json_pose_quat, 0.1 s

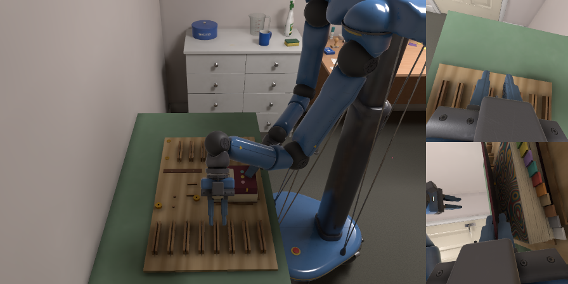R 372 220 84, 58 78 -25, 0 -31 -95, 9. L 500 517 190, 1 64 -77, 100 0 1, 26. Base. Camera 525 1143 973, -1 -79 -62, -100 2 0
{"right": {"position": [0.372, 0.220, 0.084], "rotation": [0.560, -0.771, 0.178, -0.244], "gripper": 0.009}, "left": {"position": [0.500, 0.517, 0.190], "rotation": [0.240, -0.664, -0.665, -0.244], "gripper": 0.026}, "base": [0.000, 0.000, 0.000]}

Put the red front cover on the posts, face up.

{"right": {"rotation": [0.559, -0.773, 0.178, -0.244], "gripper": 0.021}}
